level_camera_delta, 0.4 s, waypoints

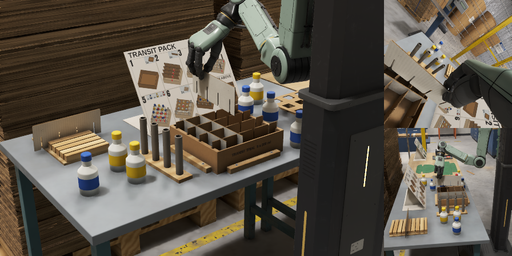R 22 546 1717, -16 98 14, -85 -6 -52, 0, tips 19 48 148, 30 65 150, 7 65 149, -14 52 67. Base. Camera 780, -1 39 92, 100 2 0

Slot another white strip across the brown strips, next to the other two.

R562550500498490500500t501514495i499493497m500494497r500500500 B500500500
